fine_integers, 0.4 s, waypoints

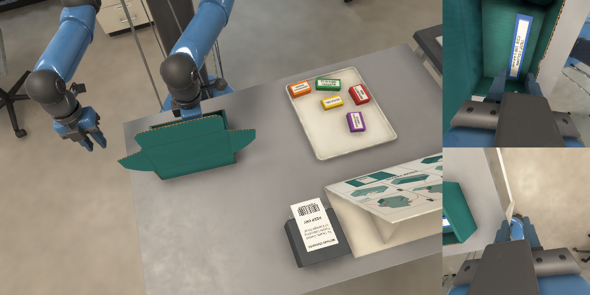R 435 -271 112, 14 1 -99, 1 -100 -1, 28. L 440 17 106, 1 0 -100, -100 -1 -1, 40. Base. Camera 862 73 805, -43 0 -90, 19 98 -10
43450,-27149,11193,-31269,-207,-2229,2809,44030,1692,10570,-22256,22124,-108,3980,0,0,0

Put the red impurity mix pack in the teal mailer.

43463,-27086,11219,-31275,-206,-2229,2809,43488,11439,11112,-22431,21968,6,7580,0,-7,-7
